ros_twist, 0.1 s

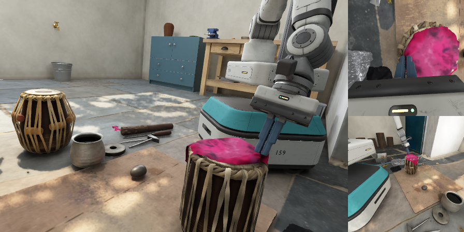R 336 566 281, 33 16 -93, 67 -73 12, 2. Camera 587 908 433, -16 -95 -26, -98 14 10

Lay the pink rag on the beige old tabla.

twist: {linear: {x: 0.004, y: -0.011, z: 0.031}, angular: {x: 0.00, y: 0.00, z: 0.00}}
gripper: {position: 0.041}
